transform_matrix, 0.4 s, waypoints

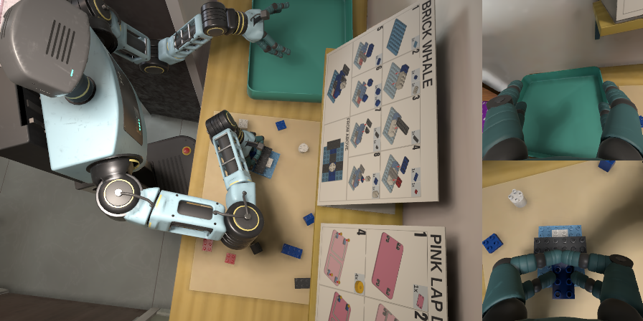R 420 -146 66, 41 -33 -85, -62 -78 0, 0, tips 19 -6 105, 19 5 103, -19 19 109, -19 -17 109. L 577 155 277, 88 -7 -47, -22 -93 -28, 112, tips 19 66 131, 19 -66 131, -19 -66 131, -19 66 131. Base. Camera 308 -390 1147, 5 22 -97, 96 -27 -1
right matrix: 0.663 -0.625 0.412 0.420 -0.530 -0.781 -0.331 -0.146 0.529 0.001 -0.849 0.066; gripper: 0.000; thumb: 0.019 -0.006 0.105; index: 0.019 0.005 0.103; middle: -0.019 0.019 0.109; ring: -0.019 -0.017 0.109
left matrix: 0.421 -0.220 0.880 0.577 -0.351 -0.934 -0.065 0.155 0.837 -0.281 -0.470 0.277; gripper: 0.112; thumb: 0.019 0.066 0.131; index: 0.019 -0.066 0.131; middle: -0.019 -0.066 0.131; ring: -0.019 0.066 0.131
base: 0.000 0.000 0.000

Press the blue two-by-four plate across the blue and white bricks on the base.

right matrix: 0.673 -0.611 0.417 0.422 -0.518 -0.792 -0.324 -0.142 0.528 0.002 -0.849 0.057; gripper: 0.007; thumb: 0.019 -0.011 0.108; index: 0.019 0.012 0.108; middle: -0.019 0.016 0.107; ring: -0.019 -0.014 0.107
left matrix: 0.419 -0.220 0.881 0.577 -0.351 -0.934 -0.066 0.155 0.837 -0.282 -0.469 0.277
